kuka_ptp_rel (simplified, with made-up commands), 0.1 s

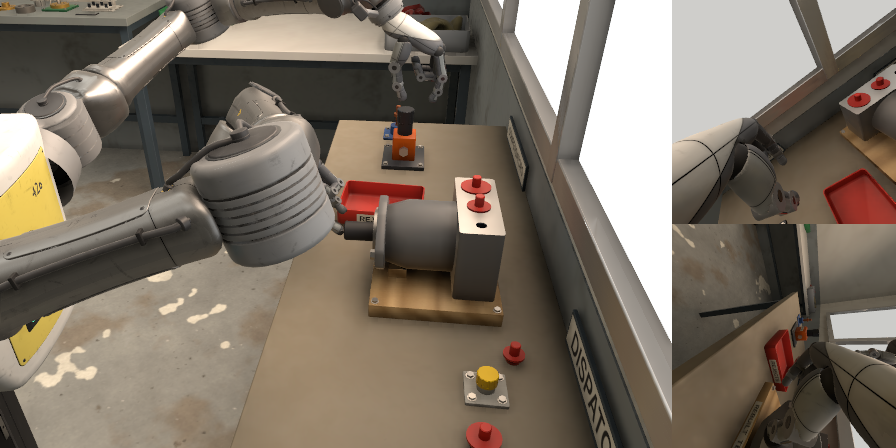R joints 107 25 -81 107 -131 63 -154, 538 181 87, 69 -12 -71, 17 99 0, 33, tips 13 17 134, 16 85 135, 7 47 80, -11 43 71. L joints 94 82 -74 99 91 -66 32, 698 383 225, 0 -1 -100, -99 17 0, 24, tips 14 -23 134, 16 -79 135, 7 -47 80, -11 -43 71. Torso joints 570. Base. Camera 506 -654 595, 3 85 -53, 100 -4 -1

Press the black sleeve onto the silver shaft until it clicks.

R: PTP_REL {A1 -0.16, A2 0.17, A3 -0.16, A4 -0.61, A5 0.14, A6 -0.64, A7 -0.57}
R: GRIP(33.3)
L: PTP_REL {A1 -0.03, A2 -0.13, A3 -0.03, A4 -0.18, A5 0.00, A6 0.01, A7 -0.07}
L: GRIP(23.8)
SET_base({forward -0.3, left 0.0, turn_left 0.03})
